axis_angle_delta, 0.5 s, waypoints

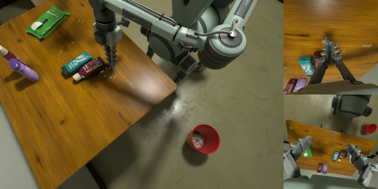R 410 -189 1033, 0 0 -100, 0 100 0, 116. L 584 25 764, 20 5 -98, -25 97 0, 4. Camera 694 383 1267, -20 -29 -94, -76 65 -5

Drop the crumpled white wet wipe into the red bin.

left position: 0.8 0.9 0.0; gripper: 0.6
